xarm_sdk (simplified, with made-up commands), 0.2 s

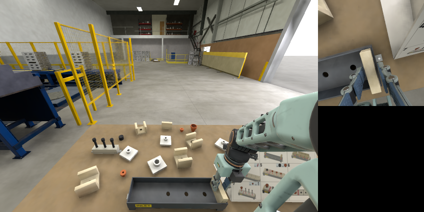R 271 -143 106, 0 1 -100, -1 -100 -1, 34. Base. Camera 11 135 651, 89 0 -46, 0 -100 0
arm.set_servo_cartesian([271.0, -142.7, 105.6, -179.7, -0.1, -0.4])
arm.set_gripper_position(207)
base.move(0.0, 0.0, 0.0)

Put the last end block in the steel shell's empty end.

arm.set_servo_cartesian([273.0, -141.7, 129.6, -179.7, -0.2, -0.3])
base.move(-0.1, 0.0, 0.0)
